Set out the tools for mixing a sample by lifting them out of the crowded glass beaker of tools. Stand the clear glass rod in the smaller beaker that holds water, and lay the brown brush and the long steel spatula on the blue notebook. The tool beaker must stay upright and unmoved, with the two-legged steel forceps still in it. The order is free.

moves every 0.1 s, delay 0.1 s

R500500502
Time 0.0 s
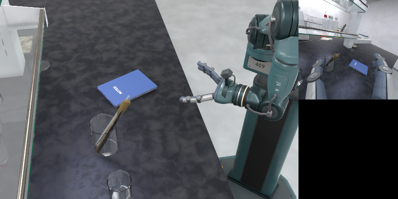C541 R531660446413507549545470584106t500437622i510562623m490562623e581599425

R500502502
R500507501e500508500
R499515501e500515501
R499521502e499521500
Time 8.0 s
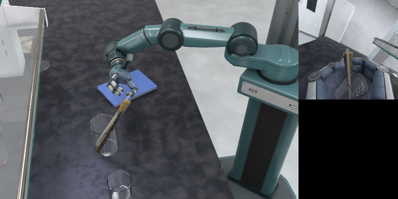C541 R479691468519505402416450481013t500486608i510513609m490513609e520663515

hold
hold
hold
R503500492
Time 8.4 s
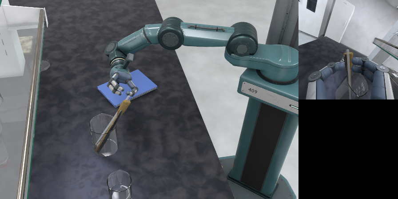C541 R479691469519505402416450481013t500486608i510513609m490513609e520662515

R505500484
R506500483
R505500486
R503500488
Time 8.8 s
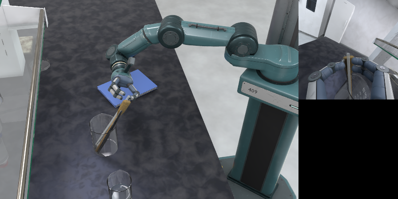C541 R481691463519505402416450481013t500486608i510513609m490513609e519658512

R503500490
R503500494
R502499498
hold
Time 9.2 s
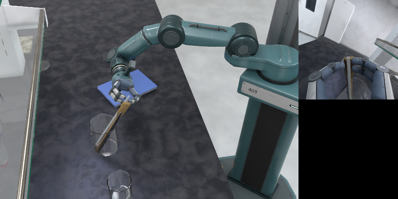C541 R482691459519505402416450481013t500486608i510513609m490513609e519657510

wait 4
Rt500505500i500495500m500495500
hold
Rt500505500i500495500m500495500
Rt500504500i500495500m500495500
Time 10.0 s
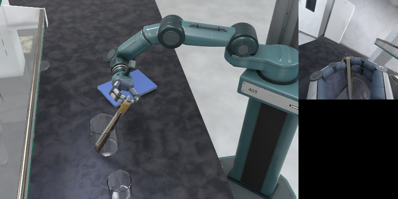C541 R481691459519505402416450481006t500489608i510510609m490510609e519657510

Rt500500499i500499499m500499499
Rt500503497i500497498m500497498
Rt500506495i500495496m500495496
Rt500507495
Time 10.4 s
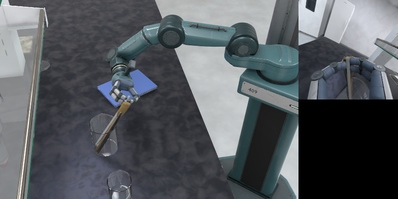C541 R481691459519505402416450481004t500490608i510509609m490509609e519657510

Rt500507496i500494497m500494497
hold
Rt500506497
Rm500494497
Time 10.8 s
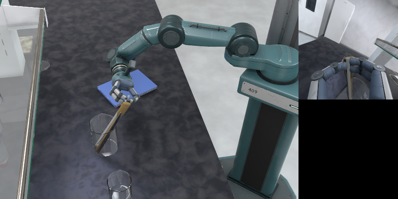C541 R481691459519505402416450481002t500492607i510508609m490508609e519657510

hold
R503494500
R505486501
R507476502
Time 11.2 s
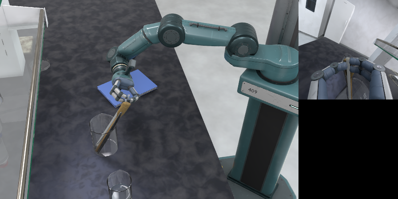C541 R482690459519505402416450481002t500491607i510508609m490508609e519656510

R509466503
R510459504
R511456504
R511457504
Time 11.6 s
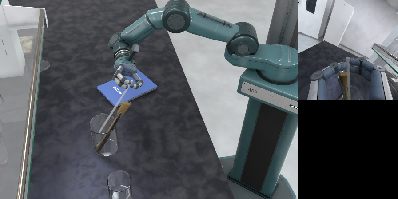C541 R485674461519506402416450481002t500491607i510508609m490508609e523642511

R510461503
R508468503
R506476502
R504485501
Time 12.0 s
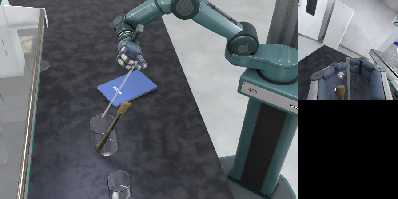C541 R489659462519506402416450481002t500491607i510508609m490508609e529630511

hold
hold
hold
hold
R501496490501501499500e503497498
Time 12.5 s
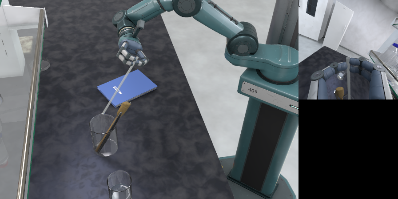C541 R489656463519505402416450481002t500491607i510508609m490508609e530628511

R501493479502502497500
R501490468503504496500
R500489459505505496500
R499490454505505495500
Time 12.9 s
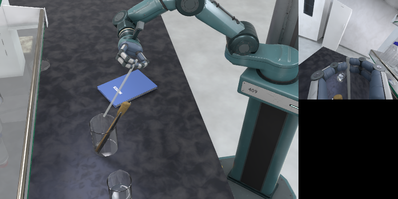C541 R489654454516508402413454482002t500491607i510508609m490508609e532625507

R499491452505505494500
R499493451505505495500
R499495452505506495500
R500497452505506495500
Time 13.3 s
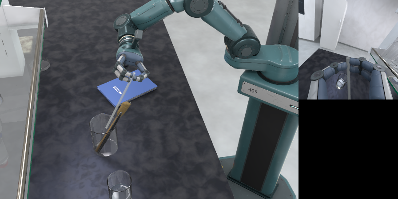C541 R488650433510515402409462485002t500491607i510508609m490508609e536621495

R500499451505506495500
R500502451505506495500
R500504452505506495500
R500506452505506495500
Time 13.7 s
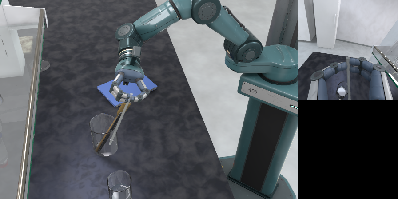C541 R487651411503522402405471491002t500491607i510508609m490508609e538620483

R501508453505505495500
R501509457505505495500
R500509462504505496500t500505497i500493496
R501508471503504497500
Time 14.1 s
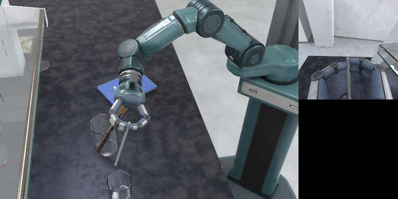C541 R487655390498530405402479496002t500491607i510508609m490508609e538623469

R501505481502503498500
R501502491
R501500498
hold
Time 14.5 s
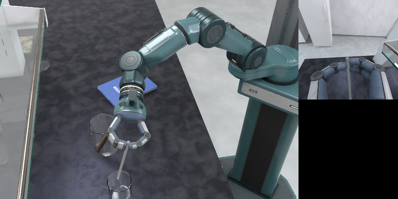C541 R487657380495533406401483499002t500491607i510507608m490508609e538625463

hold
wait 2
R501499502
hold
hold
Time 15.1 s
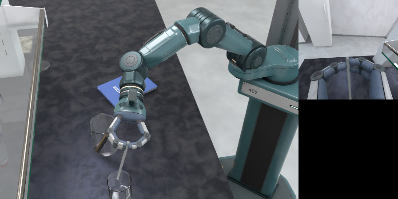C541 R487657381495533406402483499002t500491607i510507608m490508609e538625463

hold
R501509502501500500500
R502519503
R502526504502500501500
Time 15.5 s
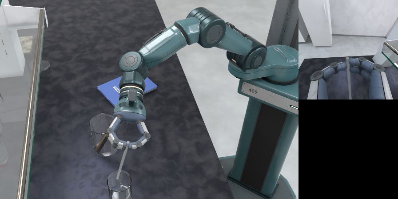C541 R487659381495534406402483499002t500491607i510507608m490508609e538626463

R502530505
R502532505502500501500
R502532505502500501500
R502528505502500501500
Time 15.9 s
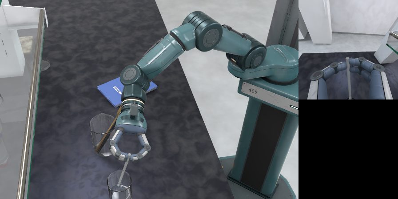C541 R487672383494536407402482499002t500491607i510507608m490508609e536629462

R502524503503500501500
R502519502503500501500
R502515501502500501500
R502514500502500501500
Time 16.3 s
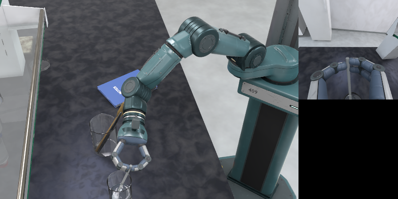C541 R487684384494539408402480498002t500491607i510507608m490508609e534632461

R502512500502500501500
R501507501502500501500
hold
Rt500506498i500494497m500494496
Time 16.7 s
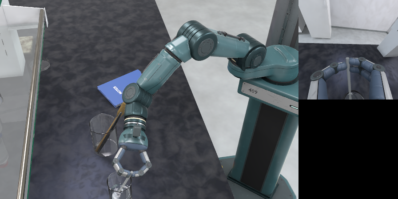C541 R487689384493542409402479498002t500491607i510507608m490508609e533634460

hold
hold
hold
Rt500505497i500496497m500495497
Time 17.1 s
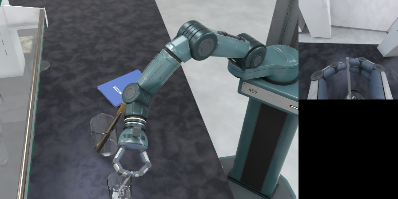C541 R487689384493542409402479498002t500491608i510507608m490507608e533634460

R502498501t500502499i500498499m500498499
Rt500499500i500501500m500501500
R501498502t500498500i500502500m500502500
Rt500497500i500503500m500503500
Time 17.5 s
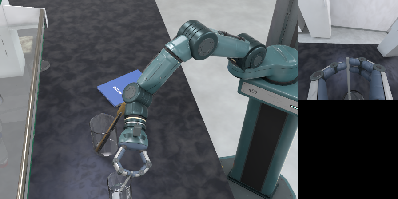C541 R487689384493542409402479498003t500490609i510508609m490508609e533634461

R501498504t500497500i500503500m500503500
R502493511m500503500
R503487521i500502500
R505486534499499502500i500502500m500502500
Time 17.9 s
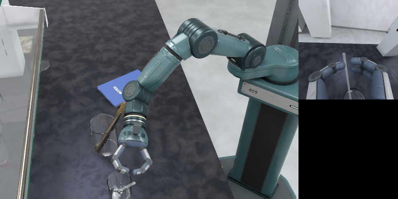C541 R487688386493542409402479498010t500487609i510511609m490511609e534632462

R505487545498498503500
R505489551498498503500e502487536
R505491553498498503500
R504492553497497504500
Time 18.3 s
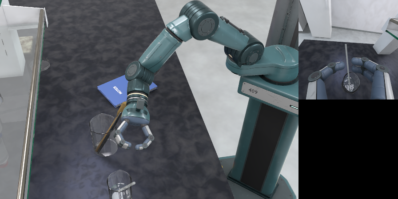C541 R489682405493540408403475497012t500486609i510513609m490513609e535625475

R504493552497497504500
R504495553498497505500
R503496554497497505500
R501498554497497505500
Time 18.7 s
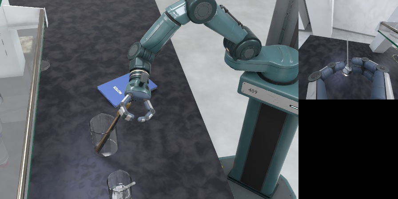C541 R490679428494535407405469495012t500486609i510513609m490513609e536621491

R500501553497496506500
R498507552496496507500
R495514549495496508500
R490523539494495510500
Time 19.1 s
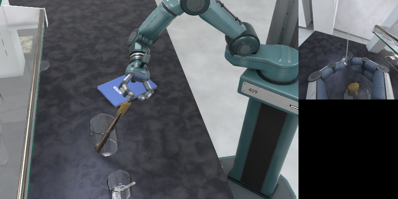C541 R489680452495530405409460492012t500486609i510513609m490513609e534624506

R487529527494495510500
R488528514496496508500
R491521504498498505500
R496511499499499503500
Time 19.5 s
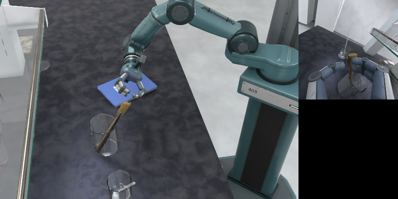C541 R484691465499521402416447490012t500486609i510513609m490513609e525639515

hold
hold
R501499500
hold
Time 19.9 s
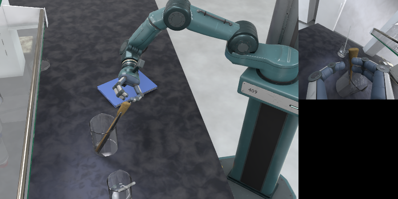C541 R482694465499520402418444490012t500486609i510513609m490513609e524643515

hold
hold
hold
hold
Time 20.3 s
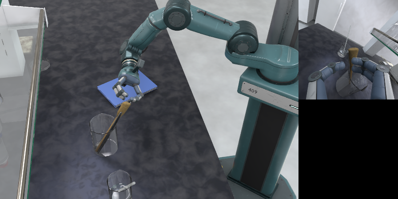C541 R482694465499520402417445490012t500486609i510513609m490513609e524643515

R501499499
hold
R501499499
hold
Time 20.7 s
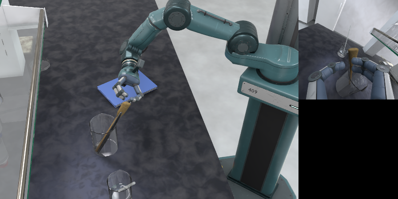C541 R482694465499520402417445490012t500486609i510513609m490513609e524642515

hold
R501501492
R501503486
R501503485
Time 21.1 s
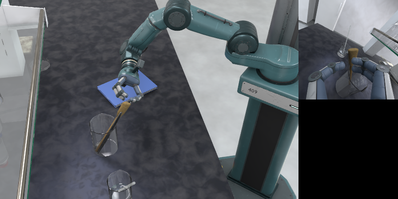C541 R482694464499520402417445490012t500486609i510513609m490513609e524642514

R501502487
R501502489
R501501491
R501500494
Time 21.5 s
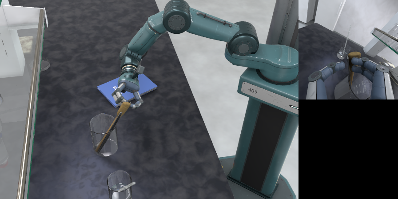C541 R482696458499520402417445490012t500486609i510513609m490513609e523643510

hold
hold
hold
hold
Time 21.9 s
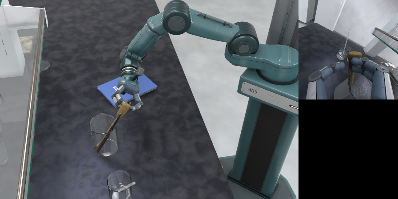C541 R482696456499520402417445490012t500486609i510513609m490513609e523643509

hold
hold
Rt500506499i500496500m500496500
hold
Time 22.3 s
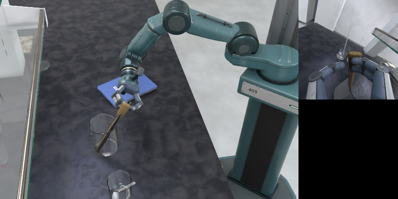C541 R482696456499520402417445490012t500486609i510513609m490513609e523643509

Rt500505500i500496501m500496501
Rt500504500i500495500m500495500
Ri500495500m500495500
Rt500503500i500495500m500495500
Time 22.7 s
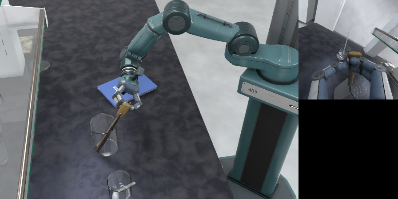C541 R482696456499520402417445490002t500492608i510509609m490509609e523643509

Rt500500499i500499499m500499499
Rt500503497i500498498m500498498
Rt500506494i500496496m500495496
Rt500507495i500495497
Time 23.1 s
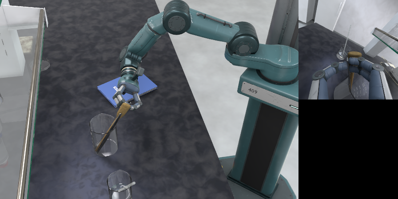C541 R482696456499520402417445490000t500493608i510506609m490507609e523643509

Ri500495497m500494497
Ri500495498
Rt500506497
R503495501
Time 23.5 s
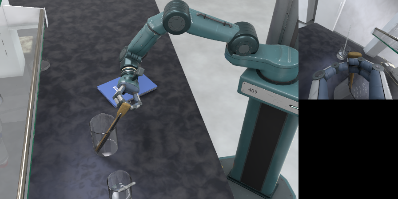C541 R482696456499520402417445490000t500494607i510506608m490506608e523643509

R505486503
R507475505
R509465507
R511459508
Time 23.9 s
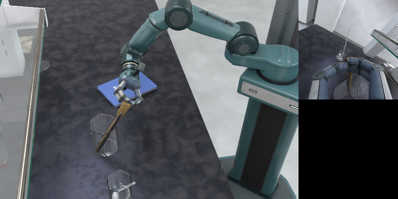C541 R483690458499520402417445490000t500494607i510506609m490506609e525638510

R512456508
R511457508
R510461508
R508468507
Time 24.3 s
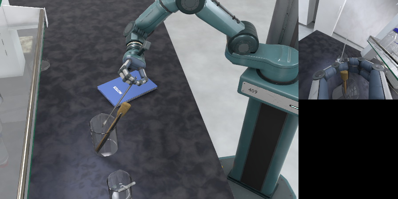C541 R488672461499520402417445490000t500494607i510506609m490506609e534625512

R507476505e513490506
R505485502
R502493501
hold
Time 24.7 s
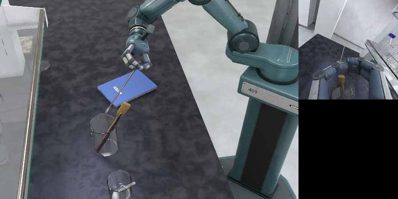C541 R490661464499520402417445490000t500494607i510506609m490506609e540619514

hold
hold
hold
R502501503503500502500
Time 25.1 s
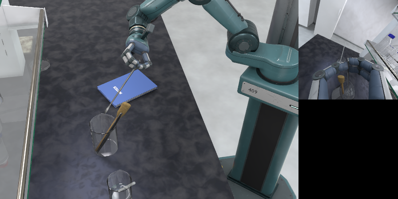C541 R490661464499520402417445490000t500494607i510506609m490506609e540619514

R502503507508500504500
R503504511512500506500i500494496
R503505514514500507500
R503507516516499508500
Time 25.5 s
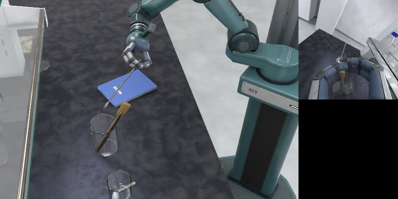C541 R491662467498530405421442484000t500494607i510506609m490506609e542617514

R503509517517498508500
R504511518517497508500
R504512519516497508500
R504513520516496508500
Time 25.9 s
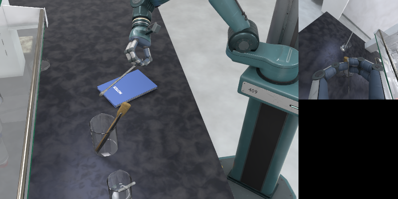C541 R491667475495552415429438467000t500494607i510506608m490506609e547614515

R504514521516495508500
R504515522516494508500
R504516523516493508500
R504518524515493508500
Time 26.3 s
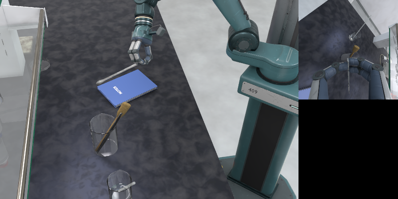C541 R493674485493570429440440447000t500494607i510506608m490506609e550612516

R505519525515492507500
R505520526515491507500
R505521527515491507500
R505523528515491507500
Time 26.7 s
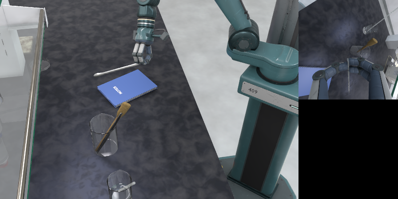C541 R494683497492583445454448428000t500494607i510506608m490506609e551612518

R505524529514490507500
R505524530514489506500
R506525530514489506500
R506527531513489506500
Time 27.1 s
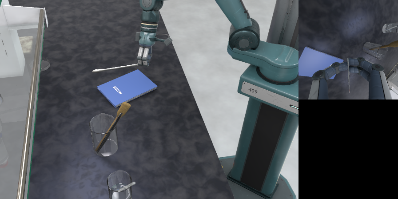C541 R496693511490592463472461412000t500494607i510506608m490506609e551613520

R506528532513488506500
R506529533513488506500
R506529534513488506500
R507530536513487505500
